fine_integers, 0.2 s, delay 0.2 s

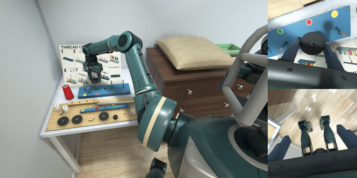R 352 -21 1063, 0 0 -100, 0 -100 0, 110. L 270 714 881, 0 0 -100, -18 98 0, 57. Base. Camera -216 168 1417, 66 35 -66, 50 -87 4
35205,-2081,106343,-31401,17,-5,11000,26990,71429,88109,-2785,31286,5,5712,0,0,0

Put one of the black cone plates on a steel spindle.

35186,-2087,106339,-31407,17,1,11000,27721,71988,87474,-2784,31227,69,5121,-8,1,1
